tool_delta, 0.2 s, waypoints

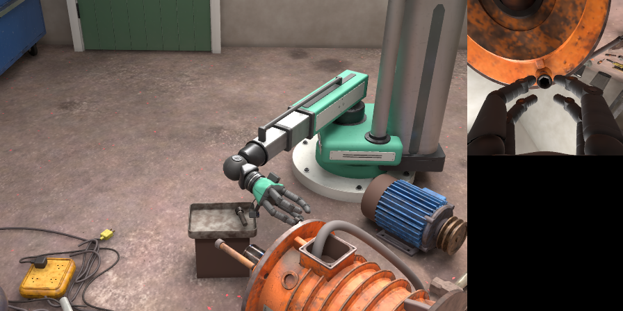R 162 876 1163, 66 14 -73, 61 47 64, 27, tips 18 -22 147, 18 22 147, -18 22 146, -18 -22 146. Camera 1184, 0 51 86, 100 1 0

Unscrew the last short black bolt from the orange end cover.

R500497500502500520490t500505500i500496500m500496501r500504501
